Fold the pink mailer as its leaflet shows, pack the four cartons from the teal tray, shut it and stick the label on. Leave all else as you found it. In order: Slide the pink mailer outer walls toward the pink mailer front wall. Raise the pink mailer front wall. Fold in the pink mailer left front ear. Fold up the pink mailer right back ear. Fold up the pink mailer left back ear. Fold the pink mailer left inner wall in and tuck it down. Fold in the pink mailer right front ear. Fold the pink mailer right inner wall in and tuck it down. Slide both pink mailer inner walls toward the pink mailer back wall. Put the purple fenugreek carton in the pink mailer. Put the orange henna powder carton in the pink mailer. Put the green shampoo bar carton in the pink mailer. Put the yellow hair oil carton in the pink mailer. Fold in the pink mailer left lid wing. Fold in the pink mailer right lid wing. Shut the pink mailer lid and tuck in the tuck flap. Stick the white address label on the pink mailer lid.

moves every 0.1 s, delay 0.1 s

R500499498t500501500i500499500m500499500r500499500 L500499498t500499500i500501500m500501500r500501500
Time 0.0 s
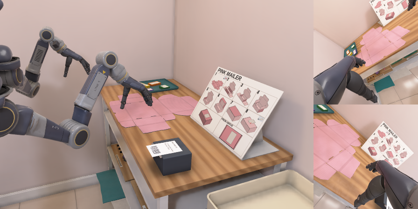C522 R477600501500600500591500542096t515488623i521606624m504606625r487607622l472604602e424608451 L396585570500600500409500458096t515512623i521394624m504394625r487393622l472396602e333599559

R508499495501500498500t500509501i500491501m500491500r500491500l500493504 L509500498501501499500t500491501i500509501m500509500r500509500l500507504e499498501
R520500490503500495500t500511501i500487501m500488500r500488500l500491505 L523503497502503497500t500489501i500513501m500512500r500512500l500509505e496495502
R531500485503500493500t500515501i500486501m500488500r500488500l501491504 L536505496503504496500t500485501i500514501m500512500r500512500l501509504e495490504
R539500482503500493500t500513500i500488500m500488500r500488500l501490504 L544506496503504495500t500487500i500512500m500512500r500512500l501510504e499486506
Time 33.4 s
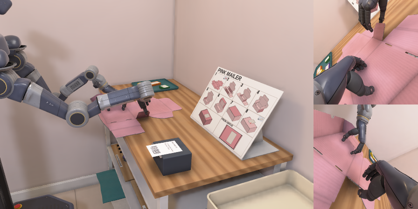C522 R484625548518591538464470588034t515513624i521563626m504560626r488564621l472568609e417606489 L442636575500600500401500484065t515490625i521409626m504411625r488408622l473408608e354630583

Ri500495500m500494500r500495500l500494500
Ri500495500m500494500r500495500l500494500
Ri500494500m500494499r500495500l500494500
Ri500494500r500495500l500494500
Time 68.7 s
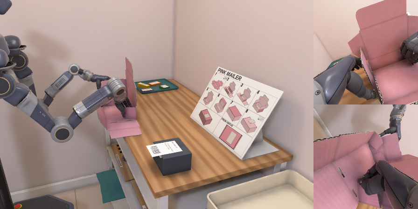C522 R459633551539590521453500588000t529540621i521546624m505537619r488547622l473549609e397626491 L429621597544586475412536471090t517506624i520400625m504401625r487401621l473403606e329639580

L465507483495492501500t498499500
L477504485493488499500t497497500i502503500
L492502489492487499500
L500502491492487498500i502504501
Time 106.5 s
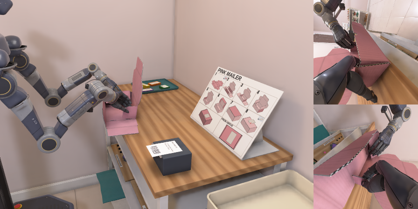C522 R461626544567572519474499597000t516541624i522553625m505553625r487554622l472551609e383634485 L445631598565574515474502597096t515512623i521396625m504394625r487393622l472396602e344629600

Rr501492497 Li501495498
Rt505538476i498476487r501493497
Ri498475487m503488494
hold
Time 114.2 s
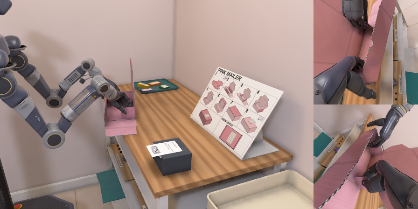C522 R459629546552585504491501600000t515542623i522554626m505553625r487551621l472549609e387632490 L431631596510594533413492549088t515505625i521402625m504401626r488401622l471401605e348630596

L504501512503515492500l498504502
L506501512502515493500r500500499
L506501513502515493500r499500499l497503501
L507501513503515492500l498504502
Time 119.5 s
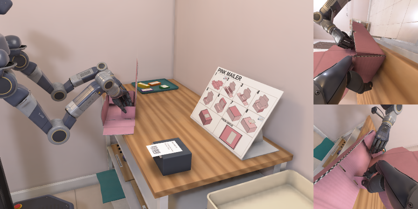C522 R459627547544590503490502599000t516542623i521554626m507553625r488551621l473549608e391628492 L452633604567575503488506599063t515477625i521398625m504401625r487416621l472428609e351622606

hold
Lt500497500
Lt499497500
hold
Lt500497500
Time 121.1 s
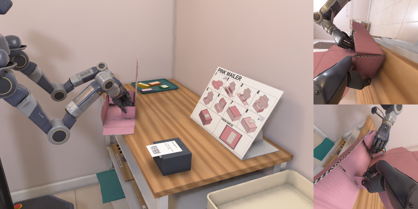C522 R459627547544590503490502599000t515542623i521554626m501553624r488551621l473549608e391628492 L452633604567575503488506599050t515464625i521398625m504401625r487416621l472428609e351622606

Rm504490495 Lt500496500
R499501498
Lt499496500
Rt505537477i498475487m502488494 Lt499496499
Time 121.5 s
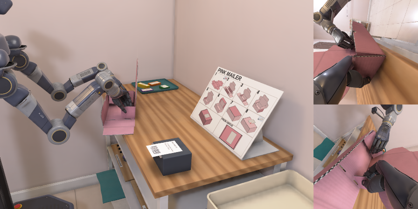C522 R459627547544590503490502599000t515543623i520555626m504553625r488552621l473549608e391628492 L452633604567575503488506599046t515461625i521398625m504401625r487416621l472428609e351622606

Lt500490496i500502500m500503500r500499500l500493501
Li500504501m500517500r500513500l499512500
Li501519503m499515501
Lt501493498i503519503m499515501
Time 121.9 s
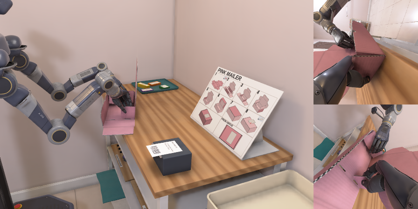C522 R459627547544590503490502599000t516542623i522554626m507553625r488551621l473549608e391628492 L452633604566575503488506599035t515459624i521404627m504414626r487423622l470432610e351622606

Lt501490497i502519501m500517496r500503500l502507499
L499499500500500499500i500519499m501518496r500501501l502505499
Li499519498m501516496r500502501
Li499518497m501515496r500507499
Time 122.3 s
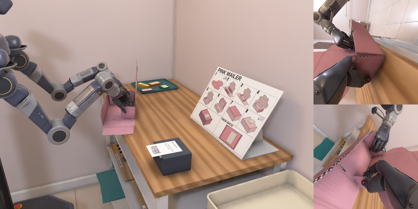C522 R459627547544590503490502599000t516542623i522554626m507553625r488551621l473549608e391628492 L452633604566575504488505599013t515458624i523430628m504431623r487427622l472435610e351622606

Lt501491497i499518495m500515494l500503500
Li498518494m500515492
hold
Rt503538477i497476488m498487493 Li498517493m501512496
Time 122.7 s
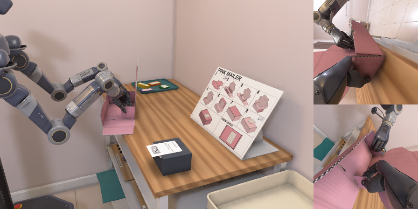C522 R459627547544590503490502599000t516542623i522554626m507553625r488551621l473549608e391628492 L452633604566575504488505599005t514460625i522441625m503440620r487434621l472437610e351622606

Li498517493l500503500
Lt502488496l500505500
Rm503488494 L499499501498501499500i499517493m501509497
R500501498500501501500 L499499501496501499500l500504500
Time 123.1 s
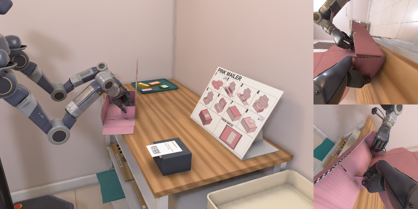C522 R459628547544590503489502599000t515543623i521555626m501553625r487552621l473549608e391628492 L452633604567574502489507599004t514462625i521444625m504442621r487434621l471440610e351622606

L499499502496501499500t502485495m501507496
L499500502496501499500
L499500502496500500500
hold
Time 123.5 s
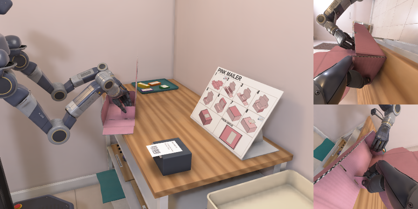C522 R459627547543590503490502599000t515543623i521555626m502553625r487552621l473549608e391628492 L452633603567574498490512599004t514463625i523445624m504443621r487434621l472440611e352622606

L499500502500500500500
Rm503487493l499500500 L499500501503500500500
hold
hold
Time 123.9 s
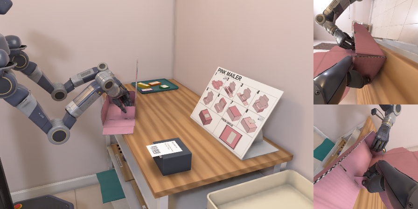C522 R458627547543590503490502599000t515543623i521555626m501553625r487552621l472548608e391628492 L452633604567574500490509599004t514463625i523445625m504443621r487434621l472440611e352622606

L499500501503500500500
Rt504537477m504487492l501500500 L499502500506500500500
L499504500506499500500
L499508500506500501500m500507496
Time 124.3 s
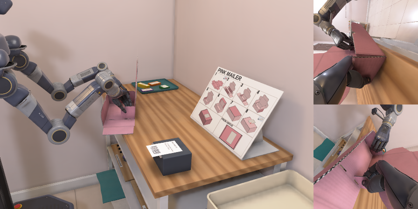C522 R458628547543590503490502599000t514543623i521555626m501553625r487552621l473549608e391628492 L452633603567574505490503599004t514463625i523445625m504443620r487434621l471442610e351622606

L499511500505500501500m500508496
L499514500503500501500m501509497l500502500
L499516501l500502500
Rt503537478m504485492 L499517502m501508497
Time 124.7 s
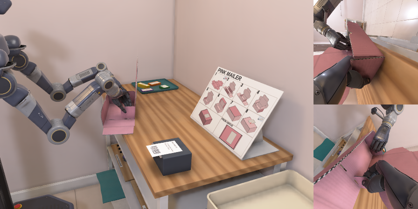C522 R458628547543590503490502599000t514543623i521554626m501553625r487552622l473549609e391628492 L452634603567573508490498599004t512464625i523446624m505445620r487434621l471444610e351622606

L499517502m500508496
Rl499500500
hold
Rm501486492l501500500
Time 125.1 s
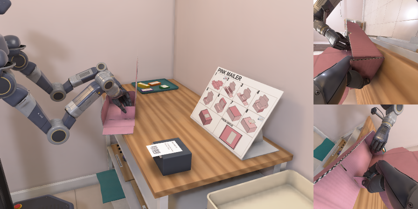C522 R459627547543590503490502599000t514542623i521554626m504553625r487553622l472549608e392628492 L452634603567574508490498599004t511465625i523446624m505446620r487434621l471445610e351622606

Lt504492498i498497501m499491505r501503501l501498499
L500517502t504485496i498500500m499493505r501511501
Rt503538477m497489494 L500517502t505479493i498504499m499495504
Lt505477492i499507497
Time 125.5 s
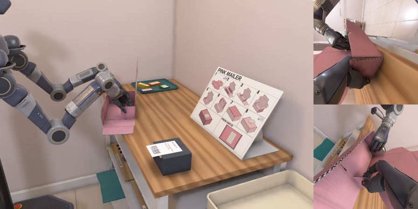C522 R458627547543590503490502599000t514542623i521554626m508553625r488553622l473549609e392628492 L451635603565575510489497599007t511463625i521444625m504439624r488442622l473443609e351622606

L500516501t506478492m500502499
Rm498487493 L500516501r500504498
hold
hold
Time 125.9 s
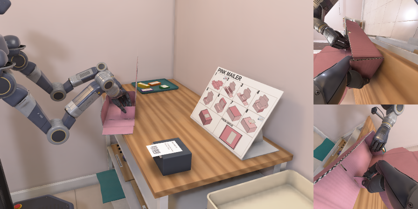C522 R458627547543590503490502599000t514542623i520554626m503553625r487553622l473549609e391628492 L451635603565576511488496599005t511462625i520444624m504441624r487443622l473443609e352622606

Rt504538477m502486492 L500517501t503489497i500504499r500502500
L500518501t501500500i500500501r500500501
Lt500502500i500498500m500498500r500498500l500498500
Rm504485491l499500500 L500516501t501502500i500497500m500496501r501497500l500497500
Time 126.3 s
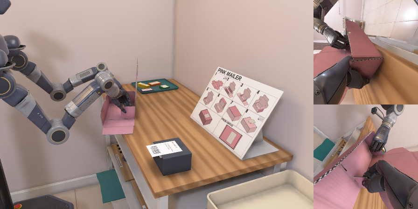C522 R458627547543590503490502599000t514542623i520554626m501553625r487553622l473549609e391628492 L451635603564576510488496599008t510465625i520443625m504441623r487442623l473442609e352622606

L501510502t501503499i500496499m500495500r501495500l500495500
L501503502t502510499i500491500m500491501r500491500l499490500
Rm503486492l501499500 L501495502497502495500t503510499i500490500r500492499l500492500
L500489501494501495500t503507500i500494501m500496501l500493500
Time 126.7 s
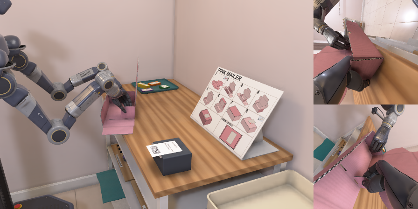C522 R458627547543590503490502599000t514542623i520554626m502553625r487552621l472549609e392628492 L452634603564576508489498599024t512473624i520435625m504432624r488434622l472433609e352622606

L499490500t503501500m500501501
Rm504485491l501500500 L499495499498501498500i501502500
hold
Rl499501500 Li501503500
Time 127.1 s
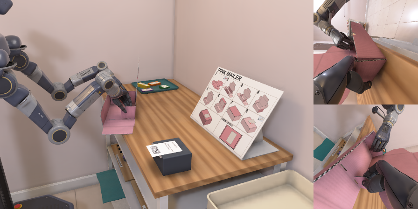C522 R459627547543590503490502599000t514542623i520554626m504553625r488552621l473548609e392628492 L452632604566575505490503599027t514474624i521431625m504433625r488432622l473430609e352622606

Rm501487493l499500500 L499499499
hold
hold
Ri498477489m498488494l501500500
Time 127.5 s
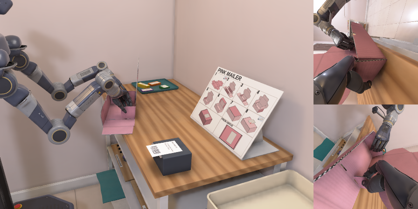C522 R459627547543590503490502600000t514542623i521554626m507553625r488552621l472548609e391628492 L452632604567574505490503599026t514474624i522432626m504433625r488432622l473430609e352622606

R499502499500500499500 L500500501i499503499
R498502499500500498500 L501501504500502500500
R497503499500500497500m502486492 L501501505499503500500
R497503499500500496500 L501501503496501500500
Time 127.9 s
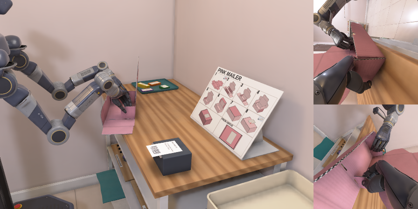C522 R458628547546589503490502599000t514542623i522554626m502553625r488552621l473548609e390629492 L452632605567574502493503600026t514474624i521433625m504433625r488432622l473430609e353621607

R497503499500500497500t504538477i497478489m503485491 L500500501495500499500
hold
hold
Rm500488493
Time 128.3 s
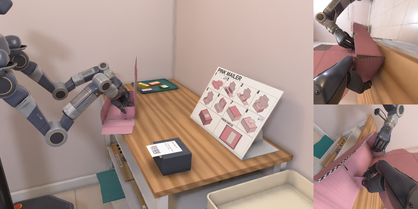C522 R458628547548588503490502599000t515542623i521554626m507553625r488552621l473548609e389630491 L452632605567574499493508599026t514474624i521433625m504433626r488432622l473430609e353621607

Ri498477489m498489494 Li500501499
Lt502483499i501510499m500511499r499511500l500512499
Lt505471493i500512498m500517492r500517494l501516497
Ri498477488m501486492 Lt505471492m500517492r500517493l502515497
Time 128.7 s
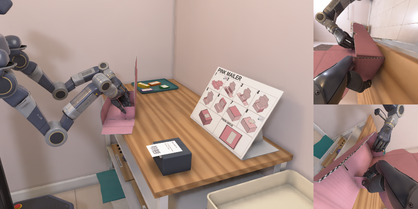C522 R458628547548588503490502599000t514542623i520554626m503554625r487553622l472548609e389630491 L452632605567574499493508599006t516462624i521440625m504440625r487439621l472438609e353621607

Lt504475490i500505499m501516491r502516492l504514495
Rm503485491 Lt506465482m501515491r502516492l504514495
Ri497478489m504484490 Ll505513495
Lt506464481r502513492
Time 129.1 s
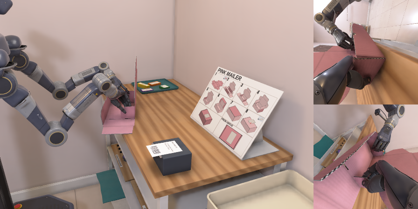C522 R458628547548588503490502599000t514542623i522553626m502553625r487553622l472548609e389630491 L452633605567575499494506600004t516462624i522443624m501444622r487443619l472443608e353620607

Rt505538477i497479490m503485492r501492496
Rm500487493 Lr502513493
Ll504511495
Ri497478489m503484491
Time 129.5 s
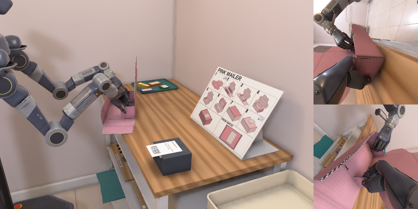C522 R458628547548588503490502599000t514542623i521554626m501553625r487553622l472548609e389630491 L452633605566575500495505600004t516462624i522443624m500444622r486443619l472443608e353620607

Rm504483490
hold
Rt501521491i498489496m501491496r501496498 L500499501498498499500
Rt499500500i499500500m497499500r499500500 L500500501499498499500
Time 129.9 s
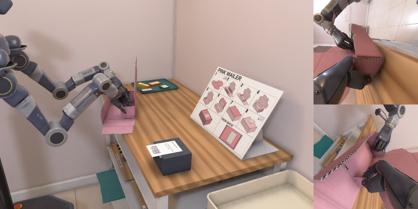C522 R458628547548587503490502599000t514542623i522554626m505553625r487553622l472548609e389630491 L452633605566575500495504600004t516462624i522443624m500444622r486443619l472443608e353620608

R498500499t499499500i500502500m497501500r500501500l500502500 L500501501500498499500
R497497499t500498500i500503500m498502500r500503500l500503500 L500503500500498499500
R495490500t501498499i500504500m499504499r500503499l500504500 L500504500499498499500
R491481500t501493500i500508500m499508499r500508500l500510500 L500505500
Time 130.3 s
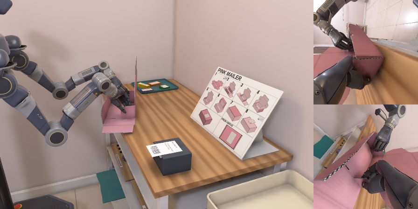C522 R457626547548588503490502599003t513538624i521557626m502556625r487556622l471552609e389630491 L452633605567574503495500600003t517462624i522443624m501444621r486445618l472446607e353620608

R490479499501501500500t502482500i500515500m500515500r501517499l502523500
R491484498502503500500t501476501i500520500m501520501r501519500l504531499 L499505498l505507496
R492488496503507501500t501473501i500525500m501521501r501521500l504533498 Li500506498l503506497
R491487495505512501500t501476500i500521499m501519500r500521500l502520499 Lt503469483i499510497l503505497
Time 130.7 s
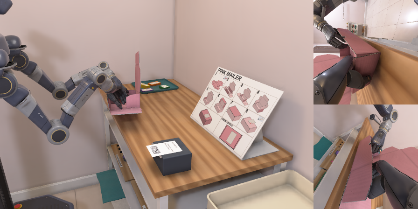C522 R453619546548588503496500600046t514516625i522577626m502577626r487577622l474583609e390629493 L452633605567574503494502600002t519459623i522439625m501445621r487449617l475453603e353620607

R487486495507516501500t501481499m502514500l500507500e488505504 Lr502509495l504506496
R484486494508516502500t501487498l499500501 Lr502509494l505506495
R483487493508516502500r500502500l499501500 Lt502468483r502509494l505506495
R482489493507516501500i499500500
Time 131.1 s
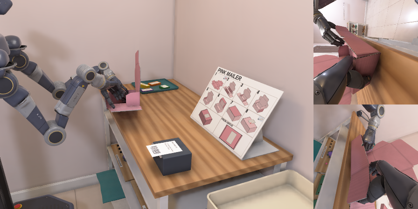C522 R447613543546589501520488597079t515497623i522591625m504590626r487591621l473590609e385631493 L452633606567574503494502600002t519460623i521440625m501446620r486451615l478456601e353620607

R480491493507516501500t501499500
R479492493508516501500t501501500
R479494494507516501500t501503500
R479496494507516502500t501504500
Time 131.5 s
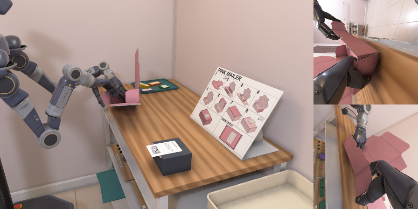C522 R438609541545589500543478588079t515496623i521591625m504590626r487591622l473593608e378634492 L452633606567574503494502600002t519460624i521439625m501446620r487452614l479458599e353620607

R478497493507516502500t501505501
R478498493507516501500t500505501
R477499494507515501500i501499501
R477501494507515502500i502498501
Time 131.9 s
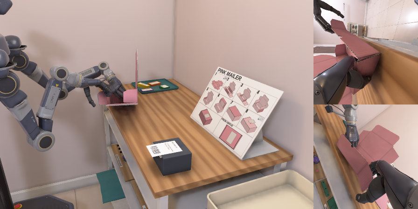C522 R429608538543590500564470571075t516502624i520593625m504590626r487591622l473593608e371637489 L452633605567574502495502600002t519460624i521440625m501446620r486452614l479458600e353620607

R477504494507515502500i502497501
R478507494507516501500
R481511495507516501500t499500500i501497500 Lr503507495
R483514495507515502500 Lr503509494
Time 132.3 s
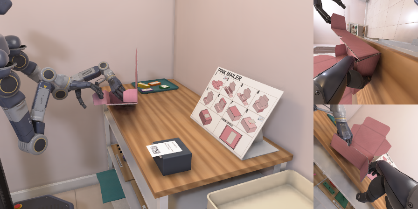C522 R419611535541591500579464549073t516503624i521591626m504590626r487591622l473593608e364639483 L452633605567574502495503600002t519460624i521439625m501446620r487452614l479458600e353620607

R486517496507515502500 Lr503510493
R490519497507516502500
R493521497507516501500
R495522498507516501500
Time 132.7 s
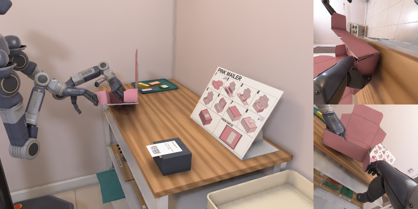C522 R415619534539592501589462524072t515503624i522590625m504590626r487591622l473593608e360640476 L452633605567574502495502600002t520460624i521440625m501446620r488452614l480458599e353620607

R497521498506514502500
R499520498505512502500
R500519499504508501500
R501517500i499501500 Li500511496r501507495
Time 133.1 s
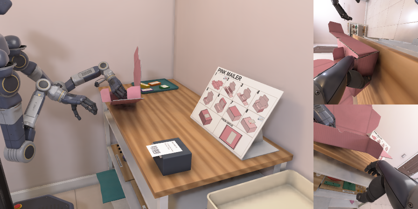C522 R414628533538593502593462505072t515503624i522589625m504590626r487591622l473593608e358641471 L452633605567574502494503600002t520459623i521439625m501447620r488453613l480460598e353620607

R507511498
R518503495
R525498496i500501500 Lr503506496
R527497501 Lr504508494
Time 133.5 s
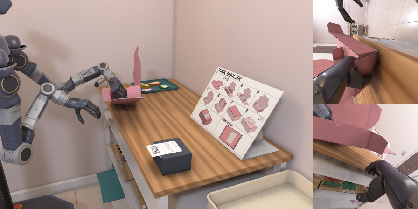C522 R421631532537593502593463504073t515503624i521590626m504590626r487591622l473593608e357641470 L452633605567574502494503600002t520459623i521438625m501447620r487455612l479461598e353621607

R525497508 Lr504509493
R523497514 Lr505509492
R518497520 Lr505510492
R512498524
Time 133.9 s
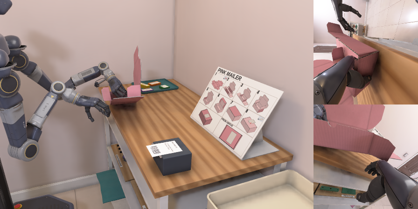C522 R431630538537593502593463504073t515503624i521591626m504590626r487591622l473593608e361640479 L452633605567574502494503600002t521459623i521439625m501447620r487455611l479462597e353621607

R505499526
R499499527
R497499521
R497500510
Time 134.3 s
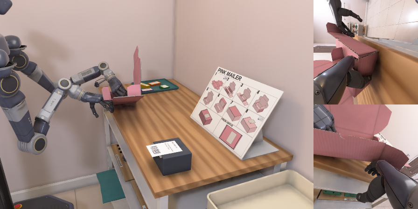C522 R432630549537593502593463504073t515503624i521591626m504590626r487591622l473593608e366638487 L452633605567574502494503600002t521459623i521438625m501447620r487456611l479462597e353621607

hold
hold
hold
R500499499
hold
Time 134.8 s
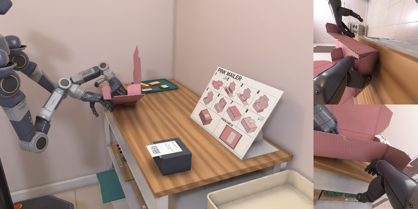C522 R432630550538593502593462504073t515503624i521591626m504590626r487591622l473593608e366638487 L452633605567574502494503600002t521459623i521438625m501447620r487456611l479462597e353621607

R501500498
hold
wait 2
Lm498491502r494486508l500487507
Lm498487503r495485508
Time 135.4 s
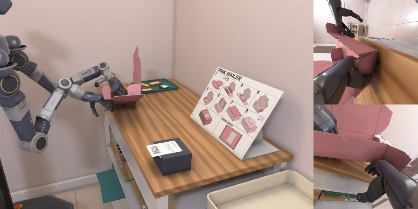C522 R432630549538593502593462504073t515503624i521591626m504590626r487591622l473593608e366638487 L452633605567574502494503600002t521459623i521438625m501447620r487456611l479462597e353621607

Lm498487503r496485508l499487507
Lt500472485i499516495m499493502r497489505l496487506
L500503496501500501500t500473485m500503500r499497502l495487505
Li500517495m501506499r499501500l495489504
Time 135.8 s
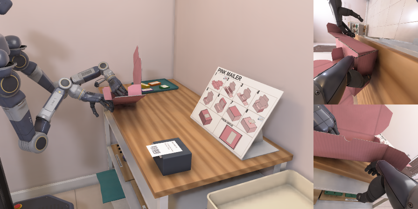C522 R432630550537593502593463504073t515503624i521591626m504590626r487591622l473593608e366638487 L452633606567574502493504600006t521456623i521435626m499434623r482438621l476445607e353621607

Rm501501499 Lm501506499
hold
Rm501502499
Rm500502500 Lm500502499
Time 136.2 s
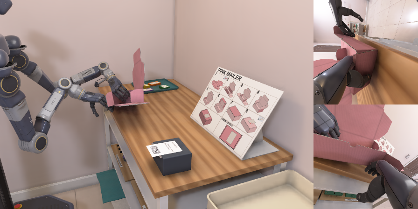C522 R432630549538593502593462504073t515503624i521591626m504590625r487591622l473593608e366638487 L452633605567574503493503600002t520454622i522434626m500440622r481438621l472439609e353621607

L499504499m501504499
Rm500502500 Lm501505498
Rm500502500 Lm501506498
R497503499 L499504497501499500500m502507497
R494506498 L499503496500497500500
